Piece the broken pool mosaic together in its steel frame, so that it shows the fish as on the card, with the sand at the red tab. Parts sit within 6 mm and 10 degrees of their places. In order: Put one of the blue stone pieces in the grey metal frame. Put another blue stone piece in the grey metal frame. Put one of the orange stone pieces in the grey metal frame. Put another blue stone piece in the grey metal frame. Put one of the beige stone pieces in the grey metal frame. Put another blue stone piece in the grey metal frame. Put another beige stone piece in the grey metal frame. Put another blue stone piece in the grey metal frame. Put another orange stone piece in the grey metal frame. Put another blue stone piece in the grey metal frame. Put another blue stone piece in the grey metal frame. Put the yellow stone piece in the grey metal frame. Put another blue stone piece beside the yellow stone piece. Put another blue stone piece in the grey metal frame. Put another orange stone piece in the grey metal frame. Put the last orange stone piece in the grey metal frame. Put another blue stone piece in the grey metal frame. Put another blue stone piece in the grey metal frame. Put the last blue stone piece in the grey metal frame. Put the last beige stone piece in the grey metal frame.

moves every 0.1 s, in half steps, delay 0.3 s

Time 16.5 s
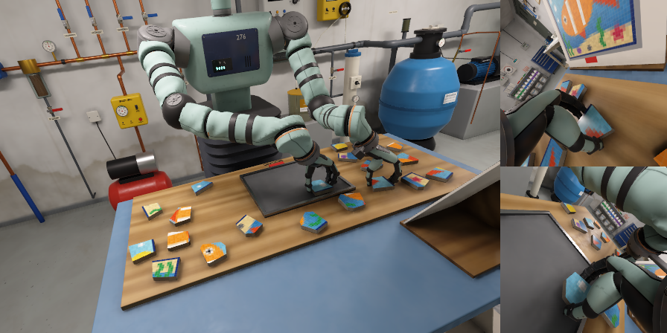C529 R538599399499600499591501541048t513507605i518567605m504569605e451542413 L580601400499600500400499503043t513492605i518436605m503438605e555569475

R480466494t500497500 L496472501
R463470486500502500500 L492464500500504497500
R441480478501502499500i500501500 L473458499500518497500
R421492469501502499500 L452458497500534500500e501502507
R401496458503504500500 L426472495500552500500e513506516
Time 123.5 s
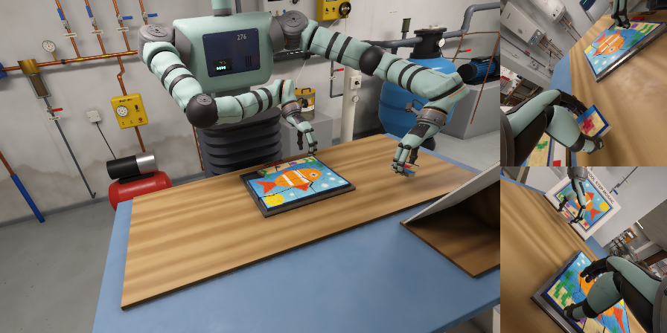C529 R535588436505599490535488407055t513506605i518573605m503573605e461546422 L592591401500600500581500558047t513491605i518433606m504431605e599535483

R388456440509488506500 L386498524499460501500
R381484432507488507500 L384496523500460503500e492520503
R378498432507488507500 L384496523501460501500e477540492
R377500434506486506500 L386496524500458500500e465554482
R377498434503486503500 L387496523499458501500
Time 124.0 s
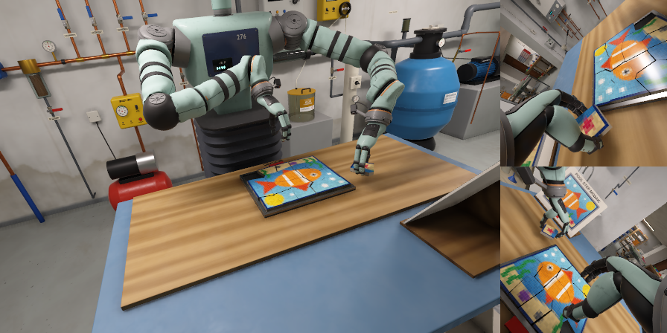C529 R511569423503600496544495410055t513506605i518573605m503573605e436540407 L565591406501600500556499583047t513491605i518433606m504431605e603535493

R377498434500488500500 L386496522499458501500
R378498435500488500500 L386496522500458500500
R378498435500486500500 L387498523500458500500
R381498435500486500500 L390498523500458500500
R385498437499488501500 L397498522500462500500
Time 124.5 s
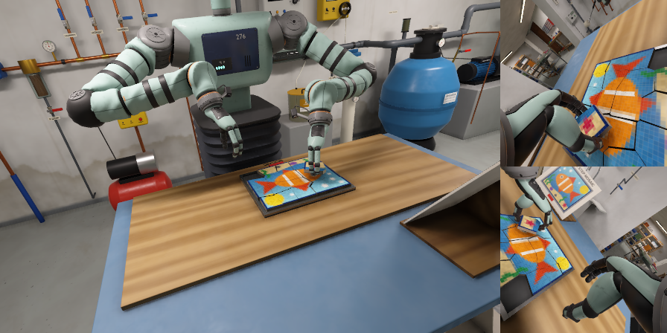C529 R477569405501600500555500417055t513506605i518573605m503573605e390532412 L533591413500600500520500598047t513491605i518433606m504431605e592550487

R398498444500488500500 L408500521500466500500
R412496452500490500500 L422500519501470499500
R431496462500492500500 L438508514501478499500
R448496470500494500500 L452516511500484500500e438516500
R465504482499496501500 L470516510500488500500e463508500
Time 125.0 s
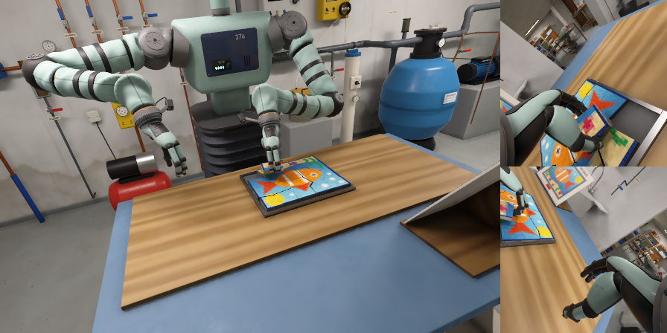C529 R444569387500600500566500425055t513506605i518573605m503573605e362510431 L504590418500600499482500598047t513491605i518433606m504431605e561569479

R479510490 L484514507500492500500e480504500
R492506497 L493508504
hold
R501498504 L500498503
hold
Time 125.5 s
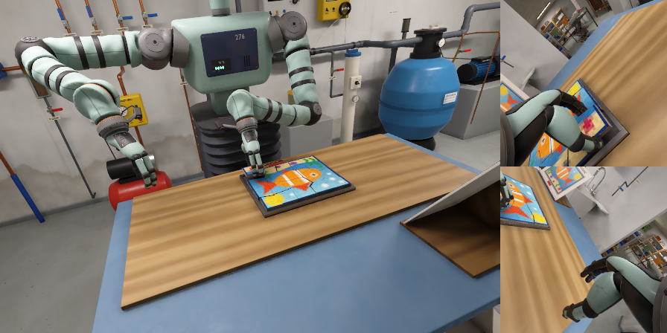C529 R431571379500600500569500428055t513506605i518573605m503573605e358502436 L492594421500600500467500594047t513491605i518433606m504431605e546574480

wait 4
R501496501
L504498501
L507498501
hold
Lt501494500
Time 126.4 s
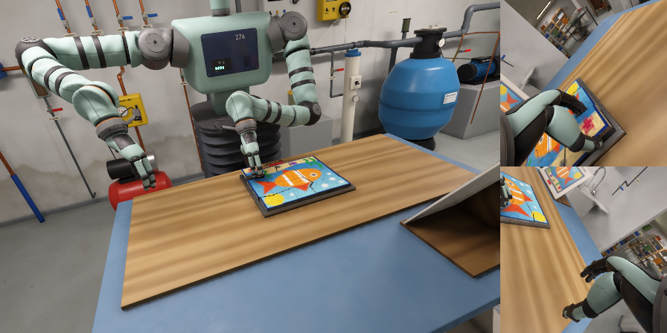C529 R430571379500600500569500428055t513506605i518573605m503573605e358502436 L492595421500600500467500594047t513491605i518433606m504431605e545574480

hold
hold
L497498503
L494500506
L494504506499500501500
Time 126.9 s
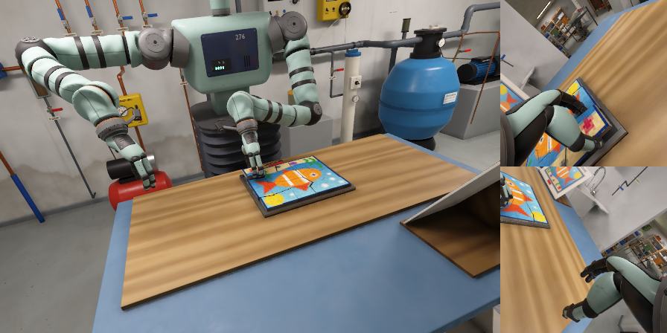C529 R430571379500600500569500428055t513506605i518573605m503573605e358502436 L492595421500600500467500594047t513491605i518433606m504431605e546574480

L497506503
L501502501
L506498503
L507498501
L508498500
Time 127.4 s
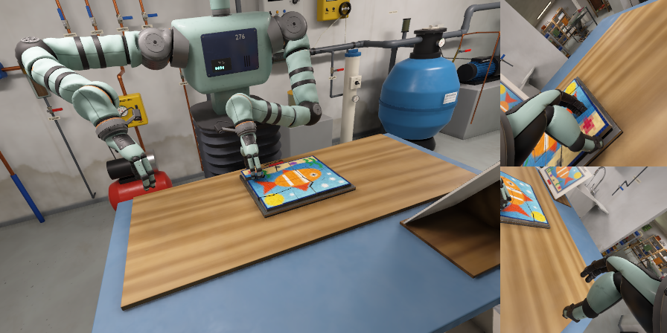C529 R430571379500600500569500428055t513506605i518573605m503573605e358502436 L491597421500600499467500594047t514491605i518433606m504431605e546574480

L507498501496500499500
L504500504492500497500
L500500506489500497500
L499502507487500496500
L500502506490500496500
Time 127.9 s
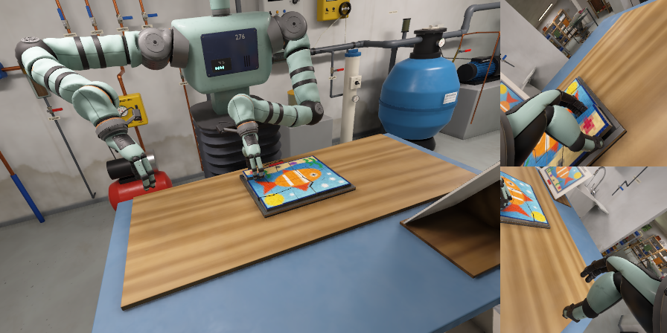C529 R430571379500600500569500428055t513506605i518573605m503573605e358502436 L493597421500600497467503594047t514491605i518433606m504431605e548574480

L499500504
L499498504499498499500
L500498503
hold
hold
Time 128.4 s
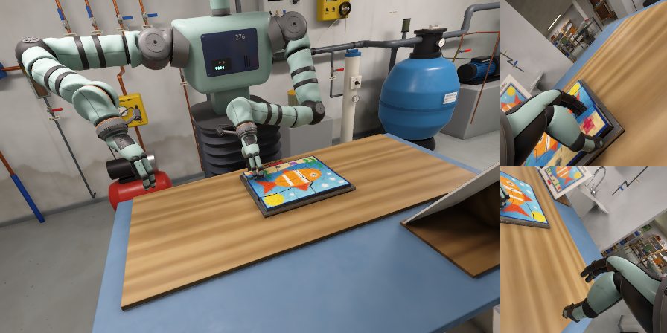C529 R430571379500600500569500428055t513506605i518573605m503573605e358502436 L492598421503599489467511594047t514491605i518433606m504431605e549574481

Lt500496500i500503500
Lt500499500i500501500m500501500
Lt500501500i500499500m500499500
L501496501t500502500i500498500m500498500
L501492501t500502500i500497500m500497500
L500486503t500503500i500496500m500497500
L503476503t500503500i500493500m500496500e500498494
L510466504500502500500t499503500
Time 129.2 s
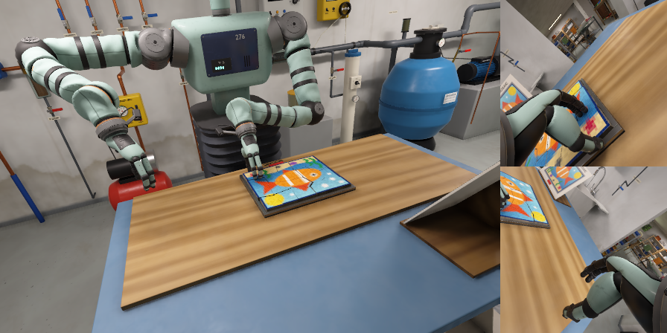C529 R430571379500600500569500428055t513506605i518573605m503573605e358502436 L492597421504599489467511594050t514493605i518432606m504429605e548574481

L533460507504504501500
L561454510507506501500
L592432512511508503500e545498522
L617414518514510503500e547498527
L632416521510512501500e552496530
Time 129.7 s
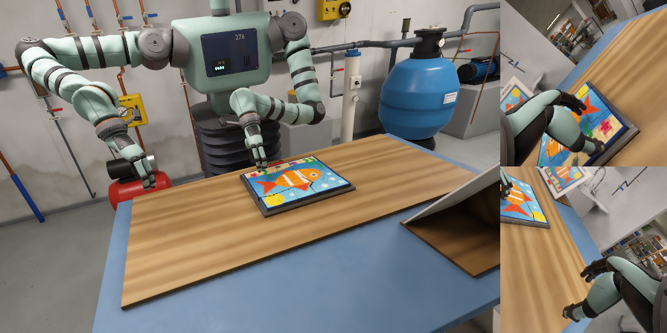C529 R430571379500600500569500428055t513506605i518573605m503573605e358502436 L497589422502600491469509595059t513496605i518425606m504425605e550574482

L637430521506512500500e567488532
L637460521504510499500
L636486522501510499500
L626496521501512499500
L608498519501510499500e555472575
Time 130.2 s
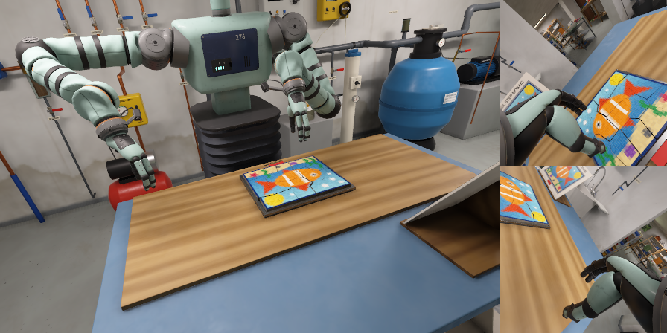C529 R430571379500600500569500428055t513506605i518573605m503573605e358502436 L531570427499600500479500598059t513497605i518424606m504425605e566572490

L576504514499506499500
L545510508
L521508504
hold
hold
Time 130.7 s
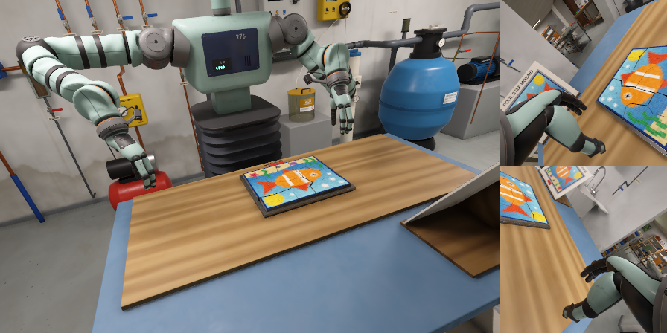C529 R430571379500600500569500428055t513506605i518573605m503573605e358502436 L559570431500600500488500599059t513497605i518424606m504425605e585565510

hold
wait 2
L500498503500502500500
L499498501
hold
hold
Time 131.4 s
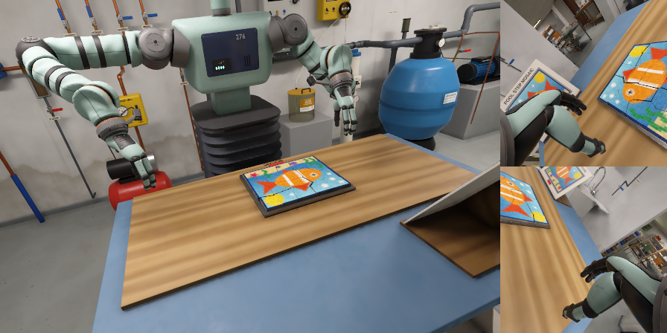C529 R430571379500600500569500428055t513506605i518573605m503573605e358502436 L561571431500600500488500599059t513497605i518424606m504425605e585565512

hold
hold
hold
hold
hold
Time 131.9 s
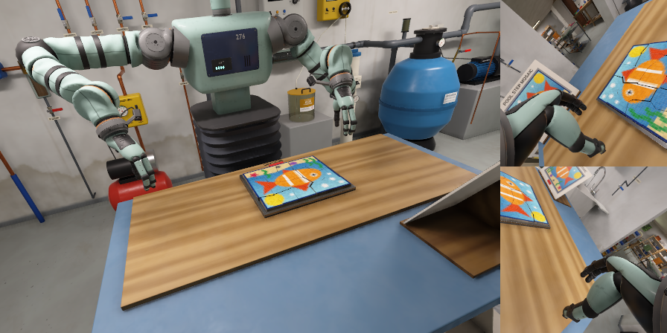C529 R430571379500600500569500428055t513506605i518573605m503573605e358502436 L561571431500600500488500599059t513497605i518424606m504425605e585565512

hold
hold
hold
hold
hold
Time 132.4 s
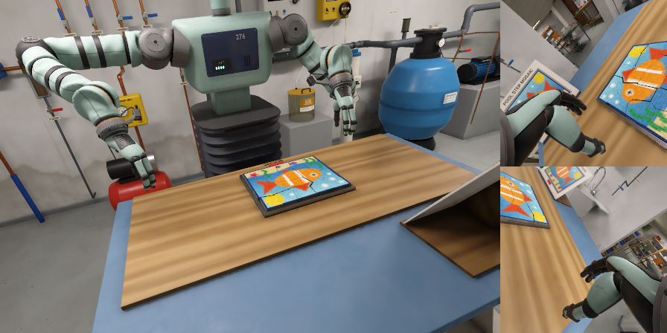C529 R430571379500600500569500428055t513506605i518573605m503573605e358502436 L561571431500600500488500599059t513497605i518424606m504425605e585565512

done
